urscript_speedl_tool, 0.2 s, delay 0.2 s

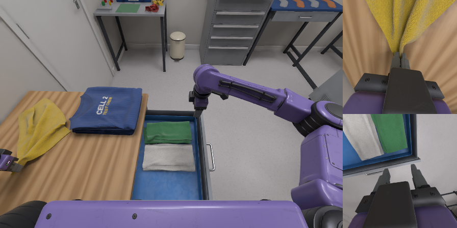R 118 527 386, 0 99 10, 3 -10 99, 60. L -657 614 137, -16 99 1, 99 16 -4, 7. Base. Head 0 56. Camera 1482, 0 83 56, 100 0 0

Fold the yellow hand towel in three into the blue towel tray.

speedl(in_tool([0.000, 0.000, 0.000, 0.00, 0.00, 0.00]), a=5) # right
rq_move(93) # right
speedl(in_tool([0.000, 0.000, 0.000, 0.00, 0.00, 0.00]), a=5) # left
rq_move(237) # left
set_base([0.000, 0.000, 0.00])
set_head([0.00, 0.00])
